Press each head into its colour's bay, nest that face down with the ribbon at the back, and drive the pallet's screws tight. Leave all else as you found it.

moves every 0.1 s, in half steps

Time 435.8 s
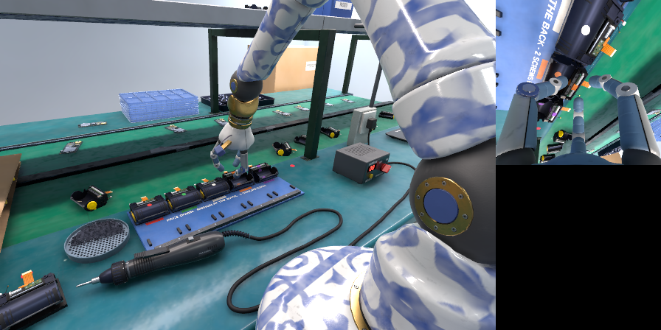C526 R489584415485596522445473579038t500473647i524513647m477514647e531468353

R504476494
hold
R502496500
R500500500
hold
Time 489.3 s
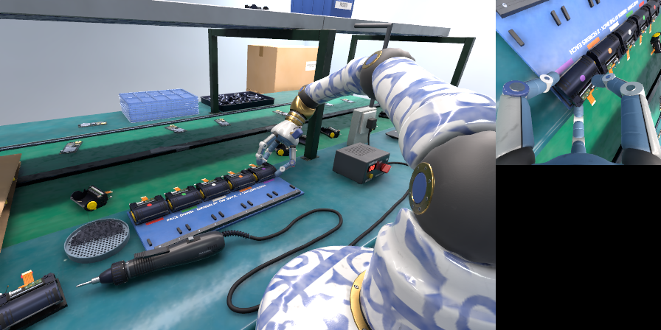C526 R514588429448576461418469548060t500459646i527516645m465520647e565514379

hold
hold
hold
Rt500504500m505494499
Rt500501500m502498500
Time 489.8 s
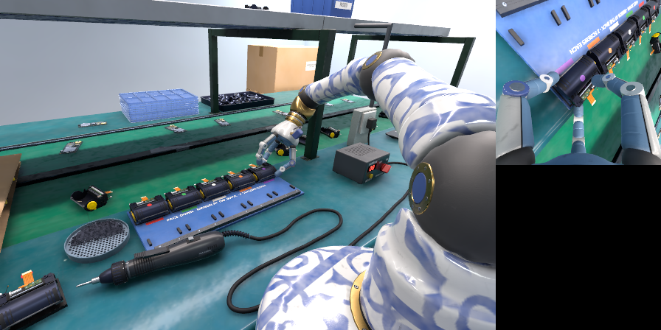C526 R514588429448576461418469548060t500459646i527516645m465520647e565514379

Rt500499500m499500500
Rt500499500i501501500m499501500
Rt500498500i502501500m498501500
R500498500t500498500i503502500m498501500
Rt500495500i507504501m496502500
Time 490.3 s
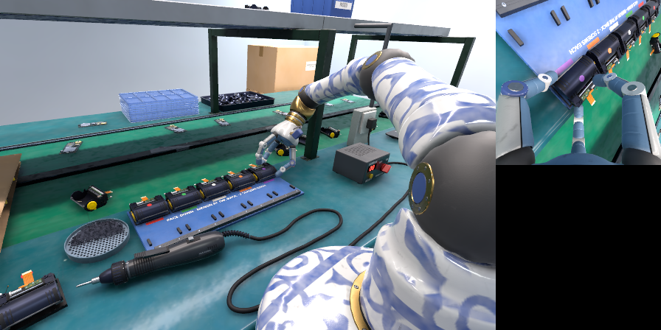C526 R514588429448576461418469548065t500456647i529517645m463522647e565514379

Rt500496500i510506501
Rt500499500i509505501m498501500
hold
hold
hold
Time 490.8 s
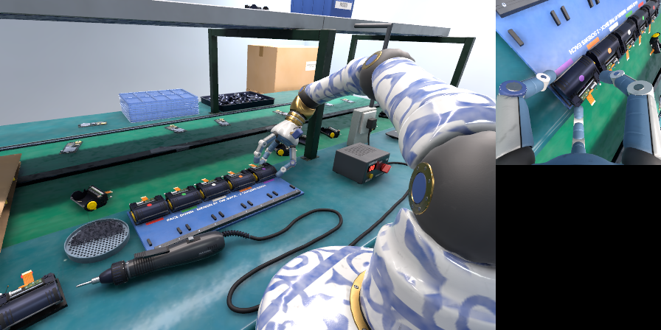C526 R514588429448576461418469548076t500454647i539523646m460523647e565514379

R500498500
hold
R500496500
hold
hold
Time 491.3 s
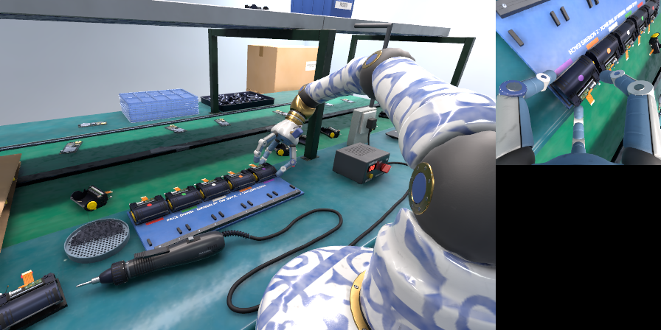C526 R514588429448576461418469548076t500454647i539523646m460523647e565514379

hold
R500500498
R502498496
R502498496
R502500496
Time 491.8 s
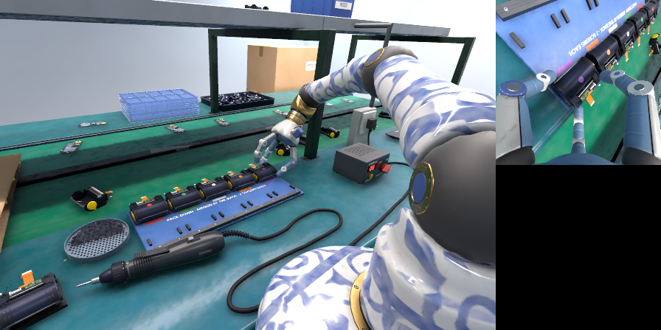C526 R514587428448576461418469548076t500454647i539523646m460523647e565513378

R502500496
R502498496
hold
hold
hold
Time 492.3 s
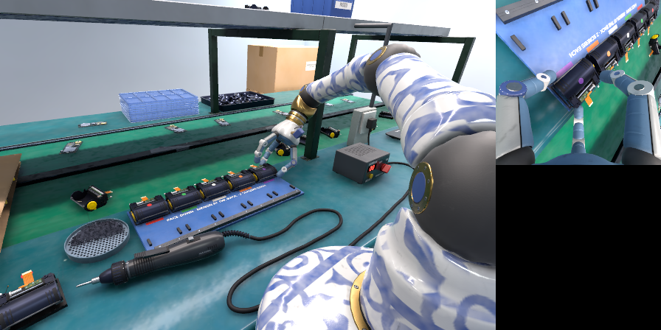C526 R515587428448576461418469548076t500454647i539523646m460523647e566512378

R502488506t500498500i503501500m498501500
R505474508
R500454498496506498500
R491440481490514495500i501501500
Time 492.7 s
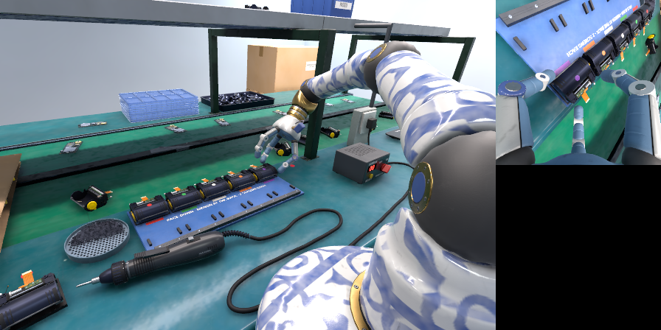C526 R515582429448576461419470550080t500452647i541523646m459524647e566510378

R479446457481526491500e525436478
R468462438473536488500
R463470428467542486500
R463476426467544484500
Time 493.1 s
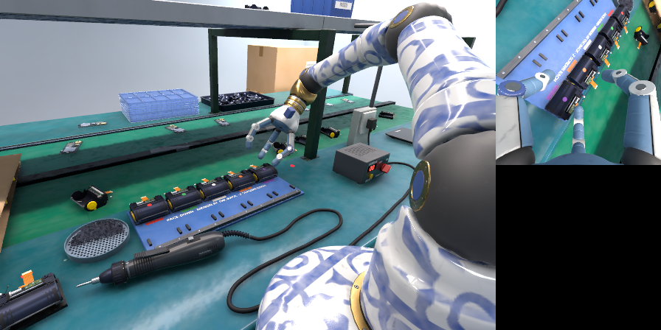C526 R509573417445573460431487571080t500452647i541524646m459524647e570495372

R463480426467544484500
R463482428467542484500
R463486428467542486500
R463492426467544486500
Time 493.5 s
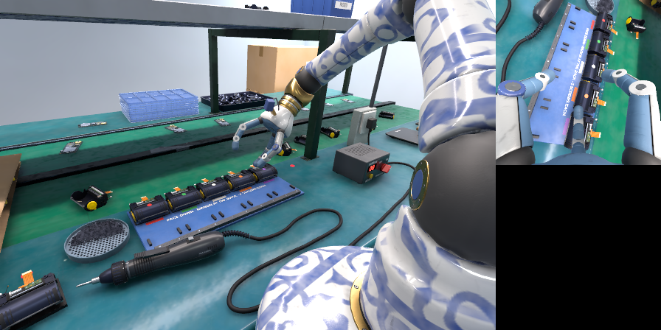C526 R501569402441571461456513589080t500452647i541524646m459524647e570482365

R463498426467544486500
R461502429467542484500
R461502429469542484500
R463502428469542486500
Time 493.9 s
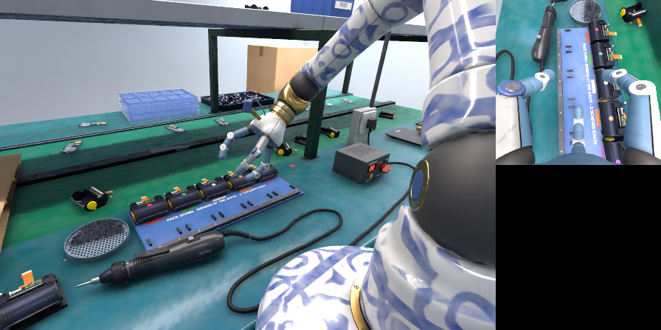C526 R493569387438569464489538592080t500452647i541524646m459524647e567472358

R465502426469542486500
R463504426467542486500
R461504427467542484500
R461506429469542484500
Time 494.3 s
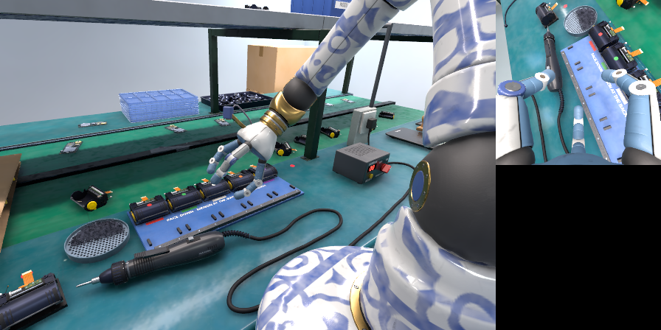C526 R486570371435569467521558579080t500452647i541524646m459524647e562466352

R461508429469542486500
R461512429469542486500
R463520428469542486500
R463526430469540486500e491506509
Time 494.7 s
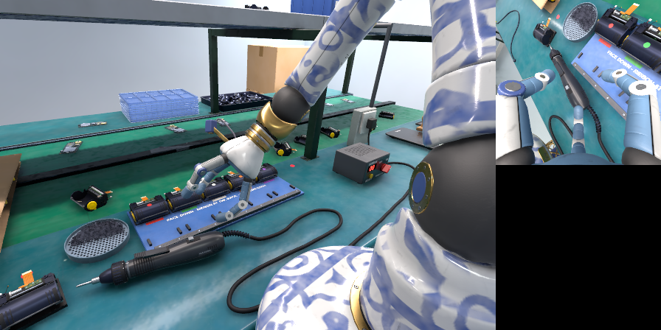C526 R478573356434569472550569553080t500452647i541524646m459524647e558462349

R468526438471536488500e497514516
R472522446477530490500e499518520
R481516461485522491500e503516518
R488510477490514495500
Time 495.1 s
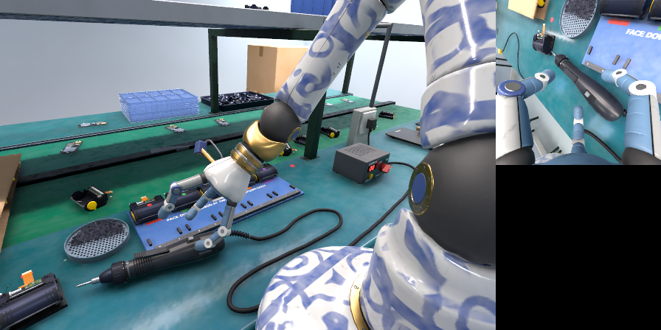C526 R472578345434571475565571528080t500452647i541524646m459524647e558465353

R495504490494506498500
R498500496
hold
hold
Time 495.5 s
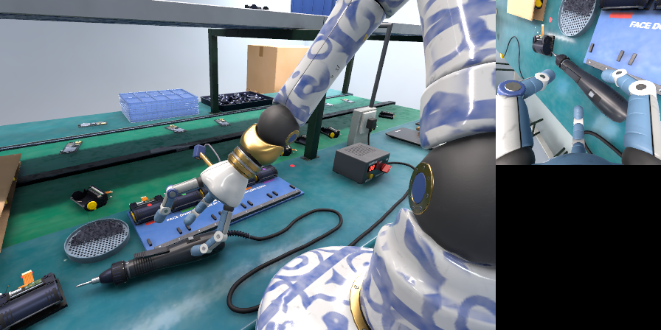C526 R471579343434571475566571524080t500452647i541524646m459524647e558466354

hold
R502506500t500506500i495497500m505497500
R504514500t500511500i490494500m510494500
R506518500t500512500i490494500m510494500
R506518498t500503499i497498499m503498499
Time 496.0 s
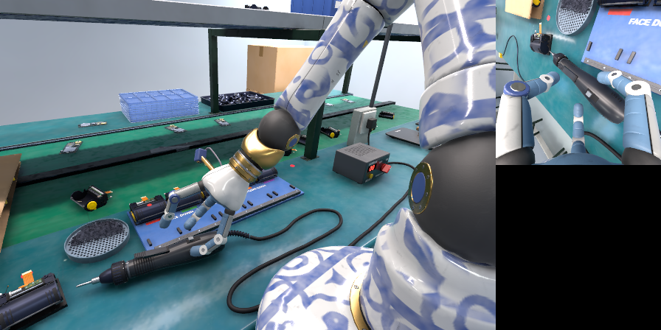C526 R472581343434570475566571525066t500459647i536521647m464521647e559469356

R506518498t500508498i490494498m510494497
R504518498502498500500t500503500i497499500m503498500
R504520500t500506499i493496499m507496499
R502524500t500499501i501501501m499501501
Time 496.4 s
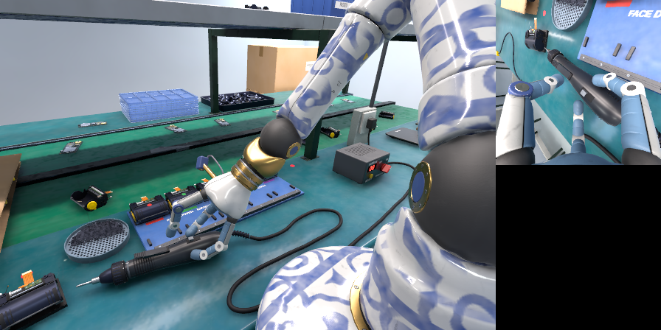C526 R473585343434571475566571526050t500467646i528516646m472516646e563475361

R502524500t500499501
R500520500
Ri501501501
hold
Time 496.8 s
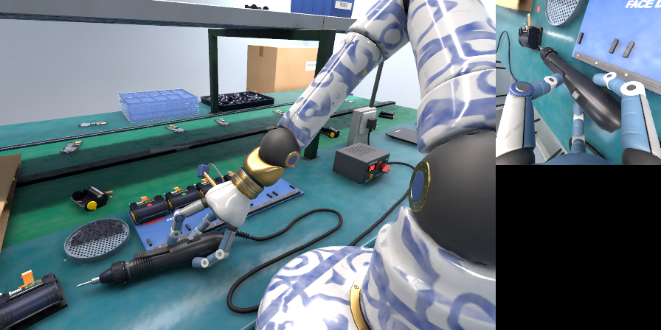C526 R473589343434571475566571526053t500465647i530517647m471517646e566482365

hold
R500504500t500503500i497499500m502499501
R500506500t500509500i492496500m507496501
R500506500t500504500i498499499m502499500
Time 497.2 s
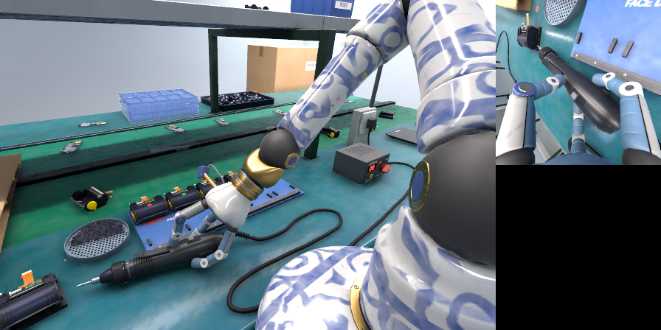C526 R473590343434571475566571526046t500471647i528516647m473516647e567483366

Rt500503498i493497497m505497497
R500502498t500506496i487493494m511494494
R500500498t500513494i480489491m518490491
R502488496i480490492
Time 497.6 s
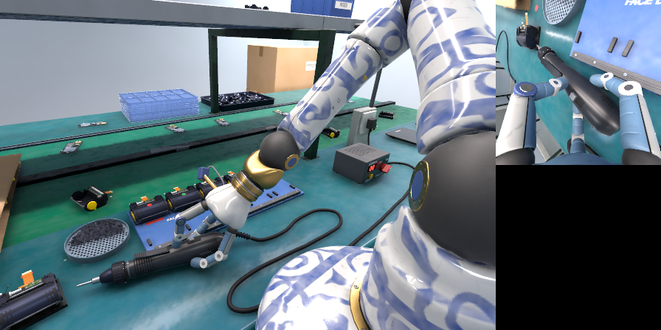C526 R473590343434571475566571526039t500476644i526512645m474514645e567484367

R505478490t500509497m518491492
R511482479t500504499i482495493m519490492
R512496473i482496493m520491491
R511506481498500500500
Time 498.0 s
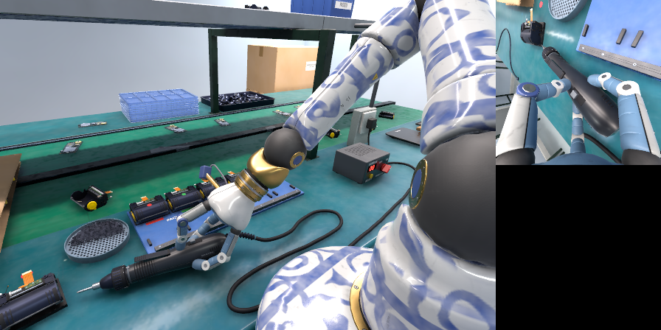C526 R475588339434571475566571526035t500479643i525510645m474513645e572485366

R505512490i481497493
R502510496
Rm521492491
Ri480497492
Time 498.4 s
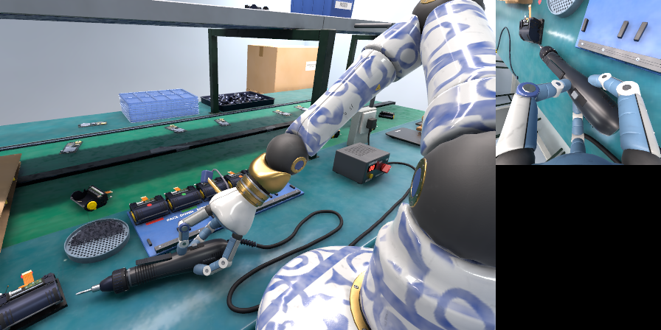C526 R475589338433570475565571525035t500479643i525511645m474513645e576491368

Rt500502500i480498492
R500500500t500501500i485498495m516494494
Ri495499499m506498499
Rt500499500i501500500m499500500
Rm499500500
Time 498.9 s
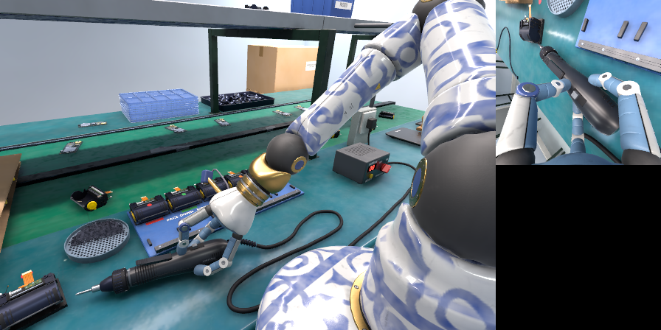C526 R475589338433570475565571525038t500479643i526511646m473514646e576490368

Rt500498500i501501500m499501499
Rt500497500i502502500m499501499
Rt500491501i505505500m496503500
Rt500484503i509508501m491507501
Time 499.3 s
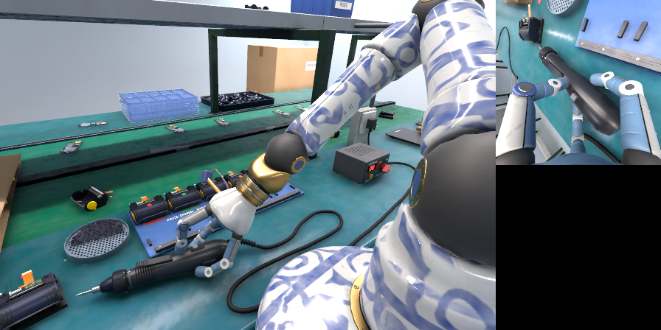C526 R475589338434570475566571525047t500472643i529514646m470516646e576490368

R500498500i507507501
Rt500490502m496504501
Rm500501500
Ri501501500
hold
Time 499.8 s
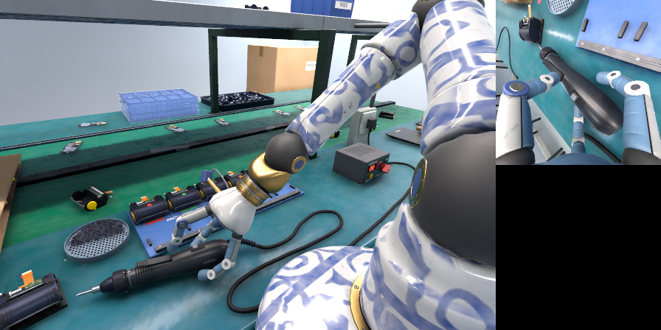C526 R475589338434570475566571525065t500460646i535520646m464521647e575490368

R500492500
R498484498
R487484493500498500500
R477490490500494500500
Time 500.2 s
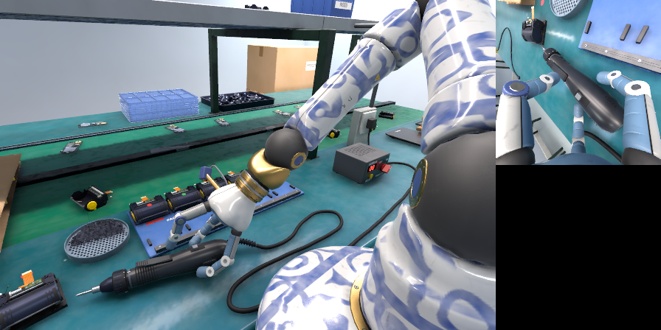C526 R474587338434571474566571526065t500460646i535520646m465521647e573486366

R467498486500490502500
R463504483500490502500
R471506486498492502500
R481502491498494502500
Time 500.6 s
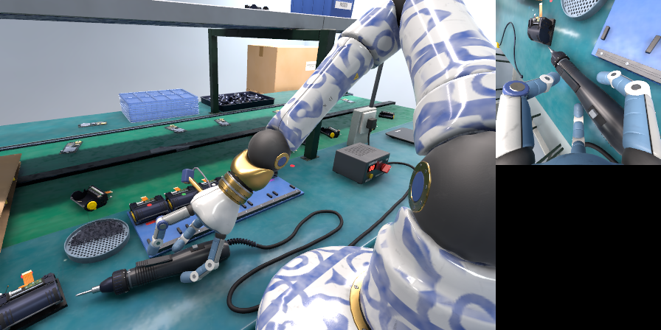C526 R468587334435570470563572530065t500460646i535520646m465521647e563485368

R490500495
hold
hold
hold
hold
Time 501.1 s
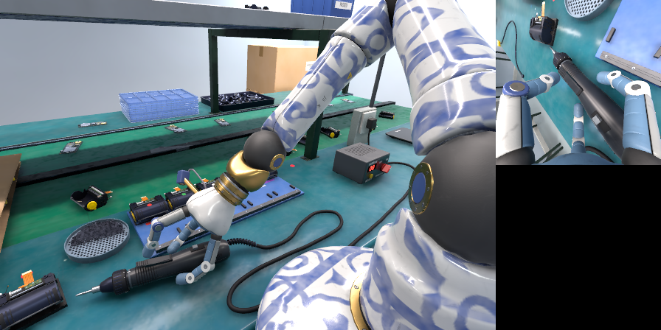C526 R467587334435569469562572530065t500460646i535520646m465521647e561485368

R504514498500504498500
R504520500500508498500e587626542
R504514504e578612531
R502508502e535556512
